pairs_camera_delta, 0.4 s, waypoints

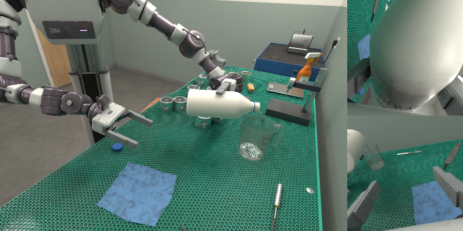R -101 54 598, 91 40 -7, -28 51 -81, 104. L 160 -34 681, -49 47 -73, -3 -85 -53, 95. Camera 1294, 3 -84 -54

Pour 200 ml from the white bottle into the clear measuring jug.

R: position x=+0 y=+0 z=+0 | L: position x=-1 y=+2 z=+2 rotation rx=-1.3 ry=+2.9 rz=-4.5 grip=-8
